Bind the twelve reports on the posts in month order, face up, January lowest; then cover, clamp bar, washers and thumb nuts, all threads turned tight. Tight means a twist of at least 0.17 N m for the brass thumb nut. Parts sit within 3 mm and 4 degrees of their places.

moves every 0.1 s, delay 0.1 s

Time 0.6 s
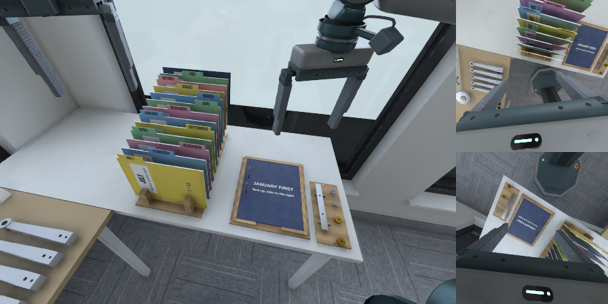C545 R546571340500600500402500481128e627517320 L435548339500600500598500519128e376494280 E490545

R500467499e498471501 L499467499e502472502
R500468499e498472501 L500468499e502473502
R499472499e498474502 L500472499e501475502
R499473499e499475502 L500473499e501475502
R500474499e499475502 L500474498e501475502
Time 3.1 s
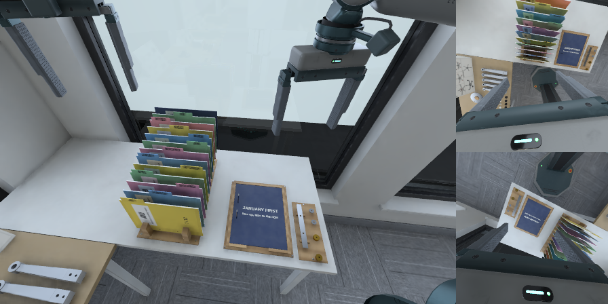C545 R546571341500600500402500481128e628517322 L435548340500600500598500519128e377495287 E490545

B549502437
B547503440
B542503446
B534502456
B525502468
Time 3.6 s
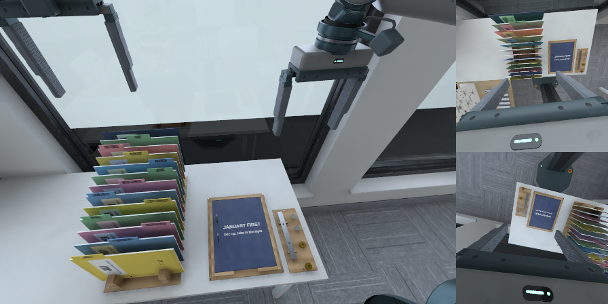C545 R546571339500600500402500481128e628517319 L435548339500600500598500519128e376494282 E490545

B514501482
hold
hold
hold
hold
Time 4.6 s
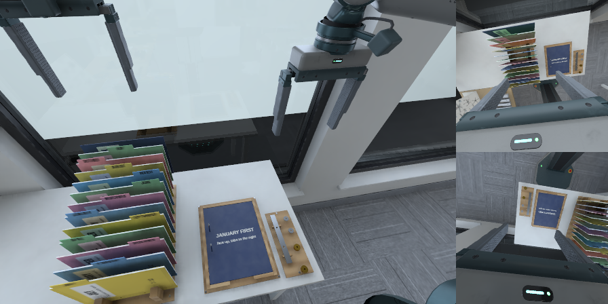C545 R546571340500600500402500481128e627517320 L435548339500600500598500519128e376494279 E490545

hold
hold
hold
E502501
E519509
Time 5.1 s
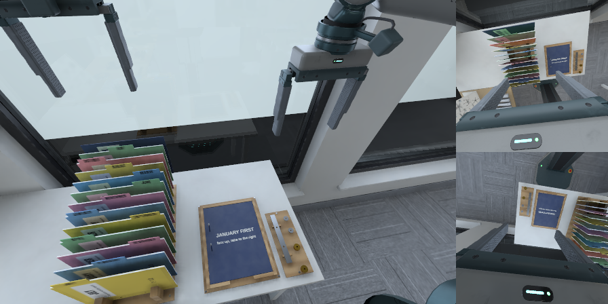C545 R546571340500600500402500481128e627517320 L435548339500600500598500519128e376494280 E490545

E546521
E572533
E581537
E567531
hold
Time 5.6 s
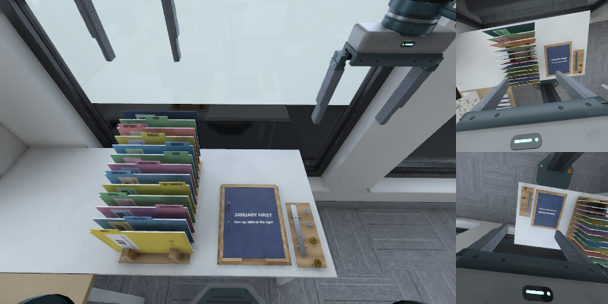C552 R574569325500600500400500508128e647515284 L468545355500600500600500492128e394492314 E506552

hold
hold
hold
L499499498
hold
hold
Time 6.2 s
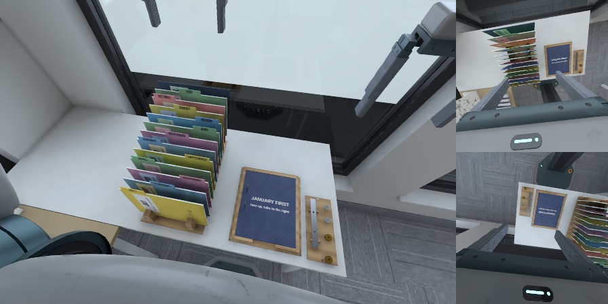C555 R583568318500600500402500518128e652514270 L480544358500600500598500482128e403491325 E512554

hold
R497500498500501501500
R493502496499502503500
R488504494497504505500
R483505492496505508500
R477507491494507510500
R472507489493509512500
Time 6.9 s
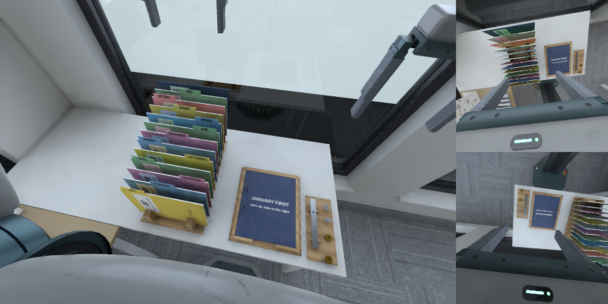C555 R580569317495600497403496522128e652515270 L480544358500600500598500482128e403491325 E512554

R467507486491512515500
R462506484489514517500
R458504482486517519500
R454500481483519520500
R451495481479521521500e504525507
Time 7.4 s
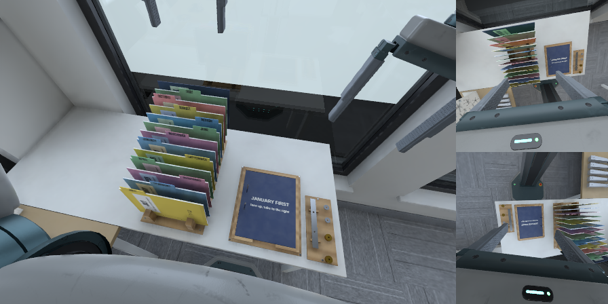C555 R564572310469594484413479544128e653522272 L480544358500600500598500482128e403491325 E512554

R449490482475523522500e504528508
R448484484472526523500e505531506
R449477487468528524500e505530503
R451471490463529524500e506532501
R454465496458530524500e505535501
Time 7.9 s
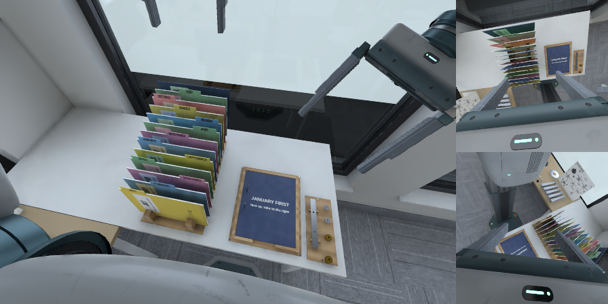C555 R543567303434569470443481580128e655533274 L480545358500600500598500482128e403491325 E512554

R459461504453531523500e505537500
R465458514448531522500e505536498
R473457524444530522500e505536496
R482459535439529522500e505537495
R491464546435528522500e505538493
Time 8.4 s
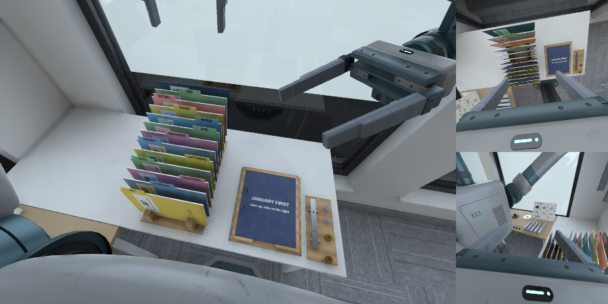C555 R528552306408526472480530593128e657544274 L480544358500600500598500482128e403491325 E512554

R500474555431527522500e504538491
R508486562428524522500e504539490
R515498566426522523500e502538490
R520512568426519523500e500538491
R523524567426517524500e500535491
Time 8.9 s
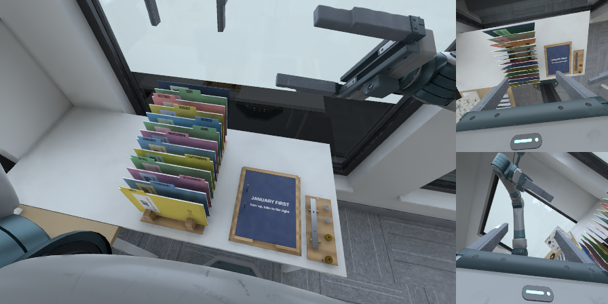C555 R528542332402482512484597518128e659562269 L480544358500600500598500482128e403491325 E512554

R525535564427515525500e497535493
R524544558428513526500
R522550551430511528500
R519555544432510529500
R516559537434509530500
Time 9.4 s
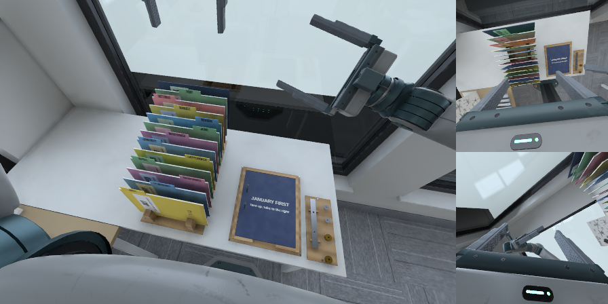C555 R538559359416484551449553432128e657575267 L480545358500600500598500482128e403491325 E512554

R513560530436508530500e492528501
R510561523438508531500e491527502
R506561516440509530500e490527502
R502561509442509530500e489527502
R500559503443509529500e489525502
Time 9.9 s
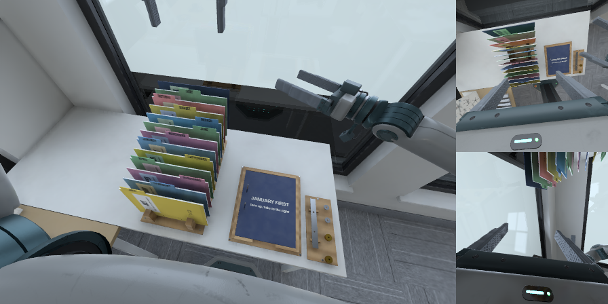C555 R542582370424505565438464431128e655585267 L480544358500600500598500482128e403491325 E512554

R497558496445509529500e489524501
R494555491446509528500
R492552486448509527500
R490548482450509525500e489522500
R489545478451509524500e489523498
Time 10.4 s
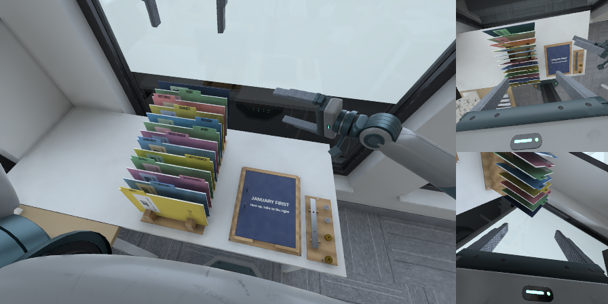C555 R541610368426530560465406504128e649597266 L480545358500600500598500482128e403491325 E512554

R488541475453508522500e488523498
R487536473455508521500e489520497
R486531472457507519500e489519497
R486527471460506517500e490518497
R487523471462505515500e490517497
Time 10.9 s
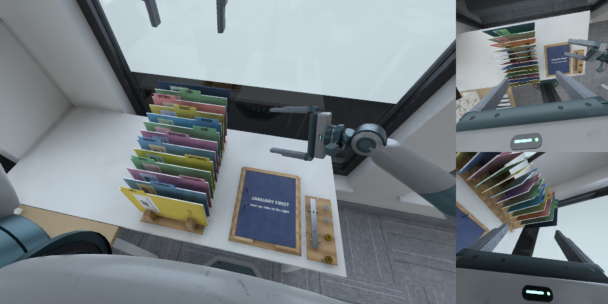C555 R537625359421542545495422563128e646604264 L480544358500600500598500482128e403491325 E512554

R488520471465505514500e491516497
R488515473467504512500e491515497
R489513474470504511500e491514497
R490509477473503509500e492512498
R491508479477502508500e493510497
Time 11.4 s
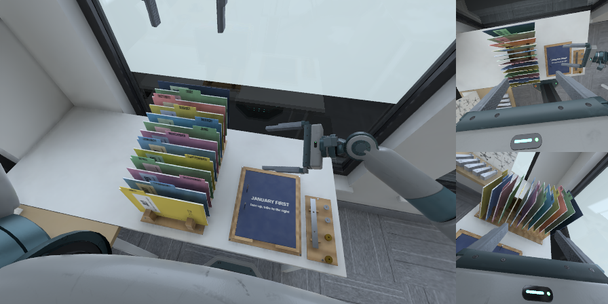C555 R532634347415545528513466593128e642611262 L480544358500600500598500482128e403491325 E512554

R492505482480502507500e494509498
R493504483483501506500e494508498
R494503486486501505500e495507499
R496501489489501504500e496505500
R497501493493501502500e497504500
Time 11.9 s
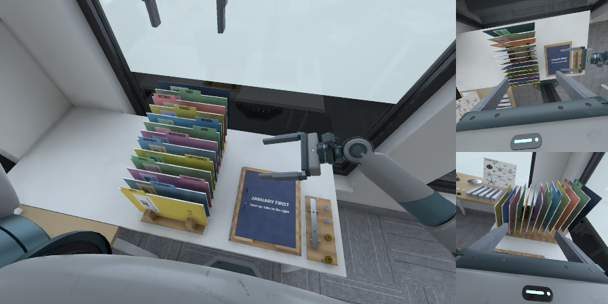C555 R529637340411543517517498598128e640615261 L480545358500600500598500482128e403491325 E512554

R498500495496500501500
hold
hold
hold
hold
hold
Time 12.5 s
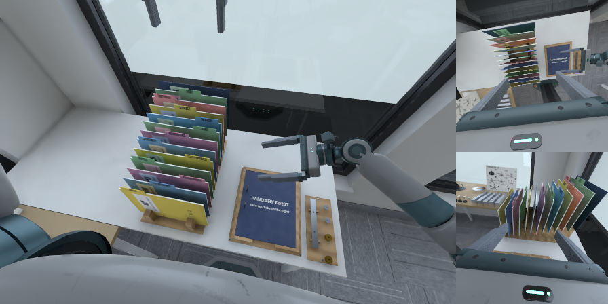C555 R528637338410542514518505598128e640616260 L480544359500600500598500482128e403491325 E512554

hold
R499498498
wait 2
R500499499
hold
R499500499500500500485
R494504500
R486510502500500500464
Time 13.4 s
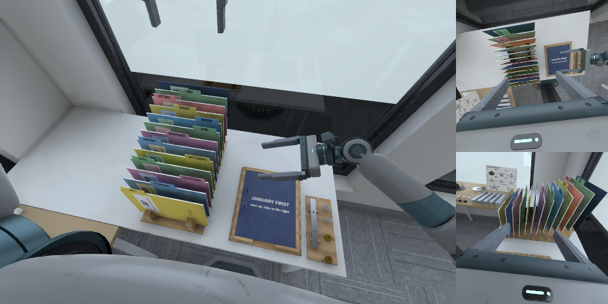C555 R528637338410542514518505598113e640616260 L480544359500600500598500482128e403491325 E512554

R474519504
R464525506500501500474
R459529506
R458529507500501500480
R459528507
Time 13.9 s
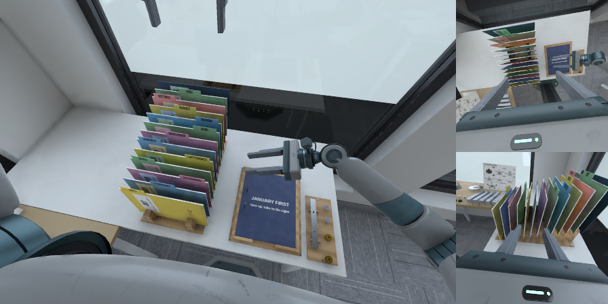C555 R514648340410542514518505598038e629624265 L480544359500600500598500482128e403491325 E512554

R461526507500500499487
R462524506
R464521506
R470516505
R477510504
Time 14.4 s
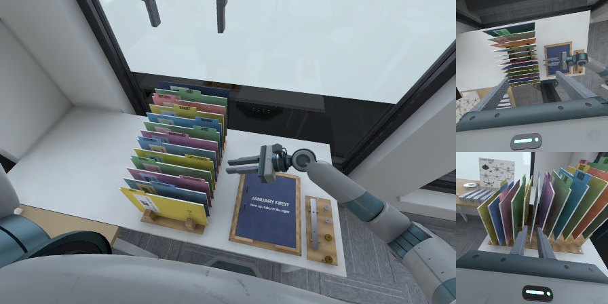C555 R498658343411542514518505598025e616631271 L480544358500600500598500482128e403491325 E512554

R486504502
R493501500
R497500499
hold
hold
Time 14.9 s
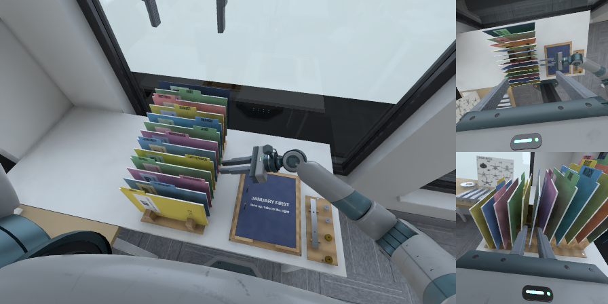C555 R494660344411543514518505598025e613632272 L480544358500600500598500482128e403491325 E512554

hold
R495502500
R488505502
R477509504
R471512506
R472511506
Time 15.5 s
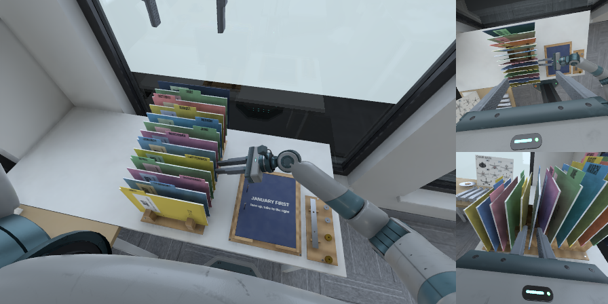C555 R489662345411543514518505598025e610634274 L480544358500600500598500482128e403491325 E512554

R477509505
R487505502
hold
hold
R500499499500500501475
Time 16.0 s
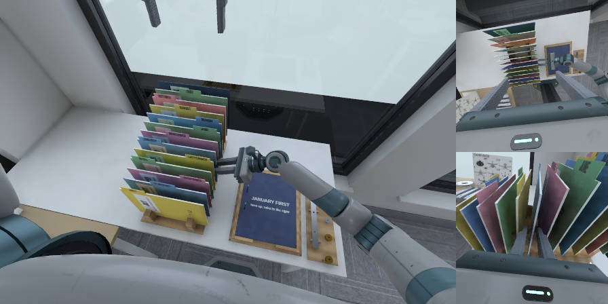C555 R482665347411543514518505598025e602636276 L480545358500600500598500482128e403491325 E512554

hold
hold
hold
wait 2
R509492497
R519483496e519491499
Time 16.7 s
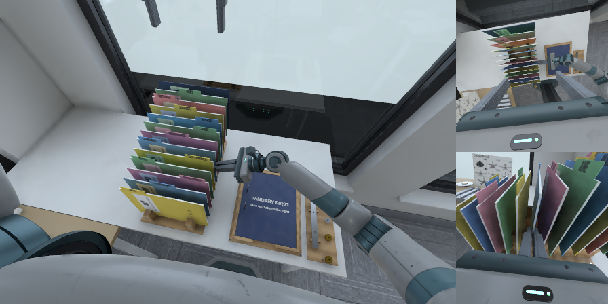C555 R482665347410542514518505598004e602636276 L480545358500600500598500482128e403491325 E512554

R533470494e532485496
R543461492e540481493
R550458491e544479488
R554459490
R556464489
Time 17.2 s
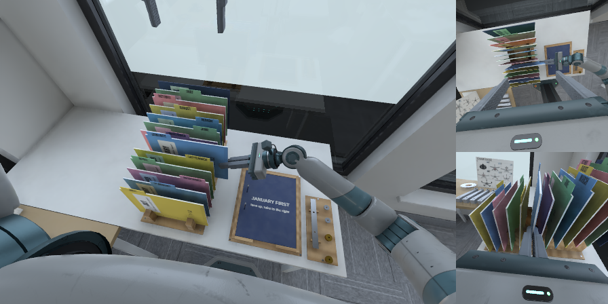C555 R498653344411543514518505598004e619628273 L480544358500600500598500482128e403491325 E512554

R559470488
R562478488
R564484487
R565490487
R565495486
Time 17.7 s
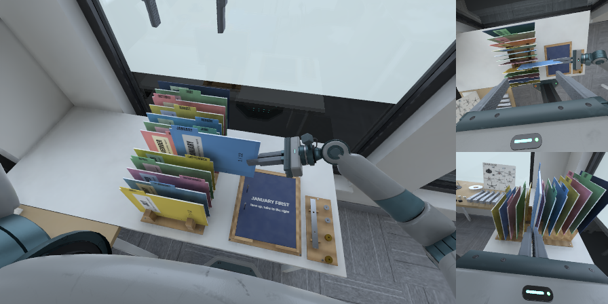C555 R521643341411543514518505598004e634620264 L480545358500600500598500482128e403491325 E512554

R565497486
R565499485500501501500
R565500484499503503500
R561502482497505505500
R549505479494508509500
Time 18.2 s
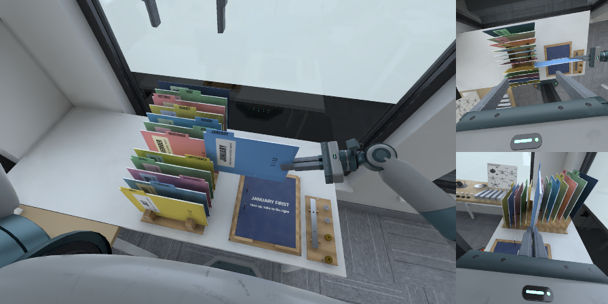C555 R552642334410541515519506598004e649610245 L480545358500600500598500482128e403491325 E512554

R534508478492511513500
R517511479490513516500
R505512481490514516500
R499512482490514516500
R497511482490514516500
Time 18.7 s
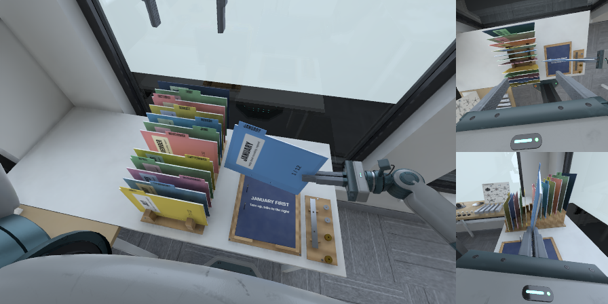C555 R563646327407528525532522592004e651611230 L480544359500600500598500482128e403491325 E512554

R498511482490514516500
R497511482490513516500
R497512482490513516500
R497512482490513517500
R496512483490514516500e470525459
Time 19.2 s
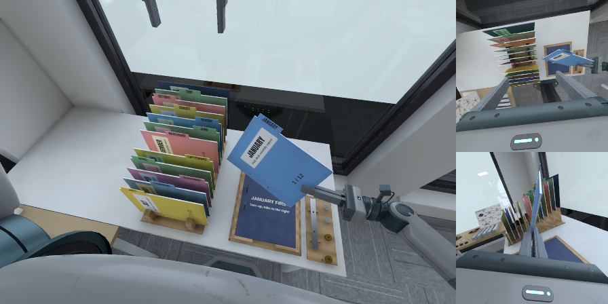C555 R563651320410512542542544579004e646616214 L480544359500600500598500482128e403491325 E512554

R495512483490514516500e460531455
R493512483490514516500e452534453
R492512483490514517500e451530456
R490513484490514517500e451526460
R488513485490513516500e448523461
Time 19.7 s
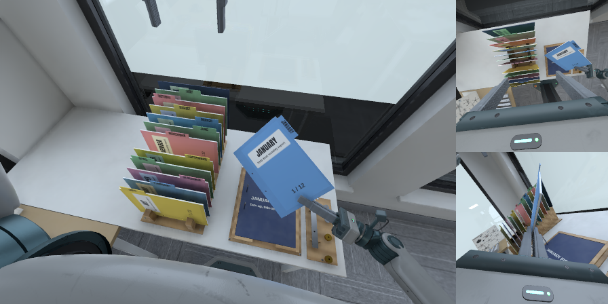C555 R561657312421499561544569558004e627629191 L480544359500600500598500482128e403491325 E512554

R486513485491513516500
R485513486491514516500e443518464
R483513486491514516500e439516465
R481513486490514516500
R478514486490514516500
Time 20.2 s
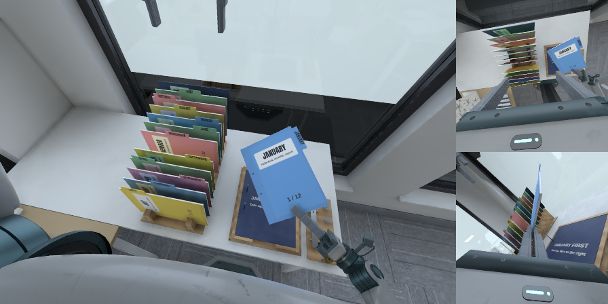C555 R556663307435494576537584539004e609636177 L480544359500600500598500482128e403491326 E512554

R477514486491514516500e437507473
R476515486492513516500e431505474
R476515486492513516500e431502477
R476516486491513516500e434498479
R476518486491514516500e437495482
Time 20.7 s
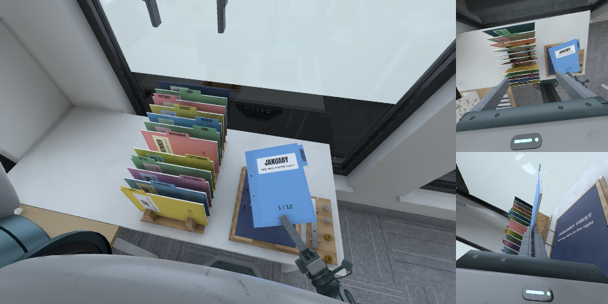C555 R547670301454494588521596518004e582638165 L480545359500600500598500482128e403491326 E512554

R477523486491513515500e435494486
R478526487492512514500e432494492
R484524490494509510500e446496499
R491519494497505506500e466498503
R496512497e485501504
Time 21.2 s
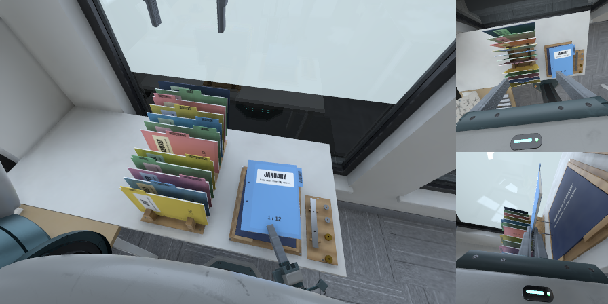C555 R538681296473500596501600501004e552635159 L480544359500600500598500482128e404491326 E512554

R500507499
R501502499501500500500
hold
hold
hold
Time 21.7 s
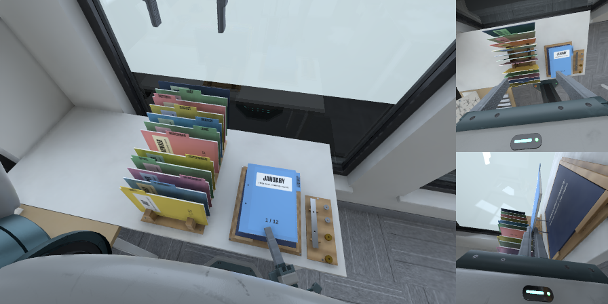C555 R537684295474500597500600500004e551636160 L480545359500600500598500482128e404491326 E512554

hold
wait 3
R500501501502501500500
R500503503502502500500
R500506504
R499507504
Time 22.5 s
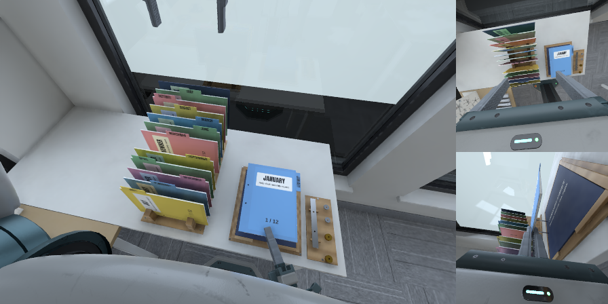C555 R537684296475499597500600501004e549637161 L480544359500600500598500482128e404491326 E512554

R500508502
R500507500
R501505499
R500502499501501499500
hold
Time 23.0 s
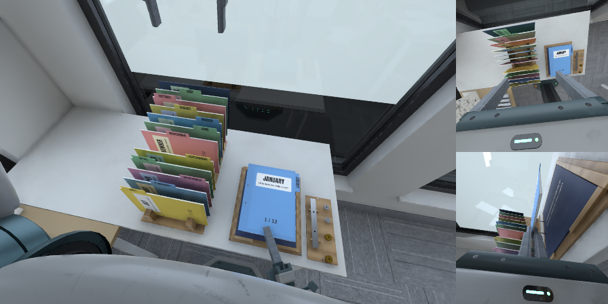C555 R537688297476500597500600500004e548638163 L480545359500600500598500482128e404491326 E512554

hold
R501499499501500500500
hold
R501503499
R500507499500500499500
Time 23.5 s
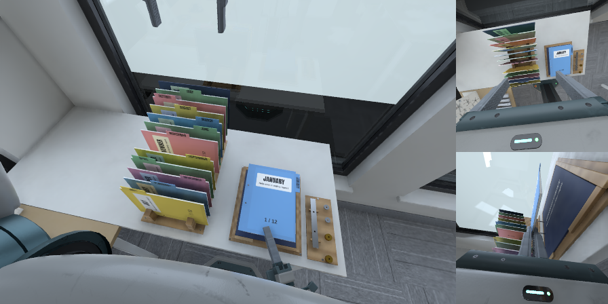C555 R537688297476500597500600500004e548638163 L480545359500600500598500482128e404491326 E512554

R500515499499500499500
R500522499497500497500
R500528499
R500523500498500497500
R500519499500500499500
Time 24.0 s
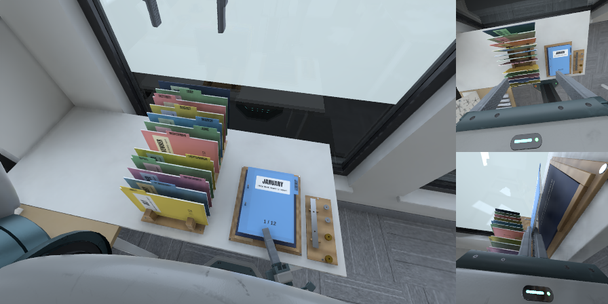C555 R537696297476503597502600498004e547640167 L480545359500600500598500482128e404491326 E512554

R500514499499500499510
hold
R501501498
R503499494
R506499489
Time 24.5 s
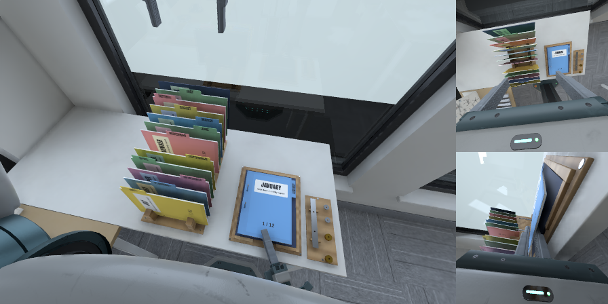C555 R537700297476503597503600497014e547641169 L480544359500600500598500482128e404491326 E512554

R511499480
R514499473
R516498469e502489483
R516498469e497488485
R516498469e497489486
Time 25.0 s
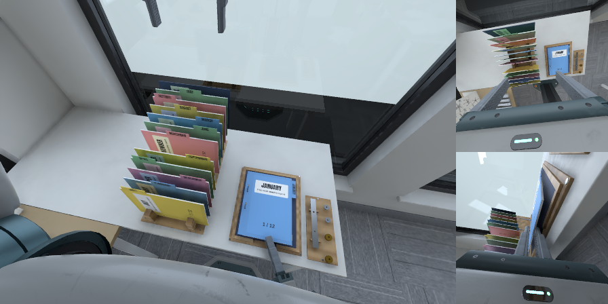C555 R541700289476504597503600497014e548638163 L480545359500600500598500482128e404491326 E512554

R514496472
R506488480502498498500
R497476491504495495500
R487461499507491490500
R482451502509488487500
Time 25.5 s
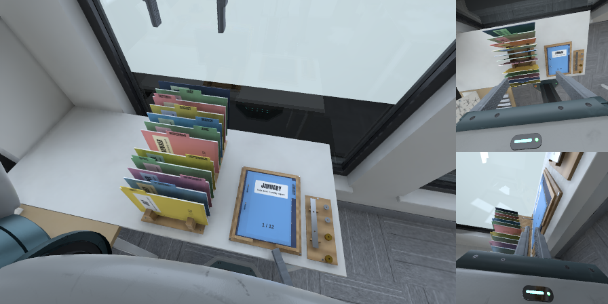C555 R545696280474503596505600498014e549633157 L480545359500600500598500482128e404491326 E512554

R478450504511486485500
R478455505511485485500
R477464507511485485500
R478471508511485485500
R478478510511485485500
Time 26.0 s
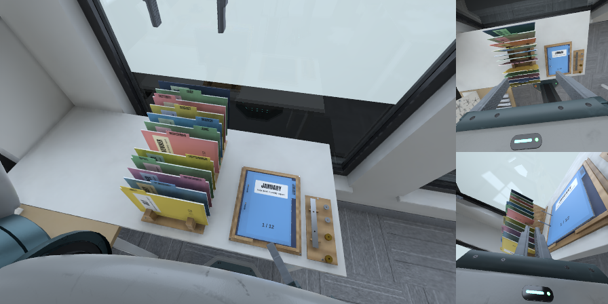C555 R536677282456497590525596515014e558630152 L480545359500600500598500482128e404491326 E512554

R479483511511485485503
R479487512511485485500
R480490512511485484500
R480493512511485484500
R480495512511485484500
